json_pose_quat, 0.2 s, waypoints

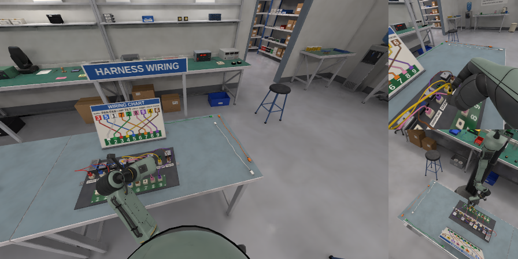R 565 212 946, 57 26 -78, 37 -93 -3, 4, tips 18 39 148, 21 70 150, 8 54 76, -13 51 69. Base. Head -6 42. Camera 112 -9 1581, 74 -7 -67, -10 -100 0
{"arm": {"position": [0.565, 0.212, 0.946], "rotation": [0.079, -0.927, -0.172, -0.323], "gripper": 0.004, "thumb": [0.018, 0.039, 0.148], "index": [0.021, 0.070, 0.150], "middle": [0.008, 0.054, 0.076], "ring": [-0.013, 0.051, 0.069]}, "base": [0.000, 0.000, 0.000], "head": [-0.099, 0.733]}

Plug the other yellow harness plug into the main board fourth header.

{"arm": {"position": [0.566, 0.212, 0.945], "rotation": [0.078, -0.927, -0.172, -0.323], "gripper": 0.001, "thumb": [0.020, 0.046, 0.147], "index": [0.022, 0.062, 0.147], "middle": [0.009, 0.054, 0.076]}, "base": [-0.055, 0.004, -0.146], "head": [-0.116, 0.733]}
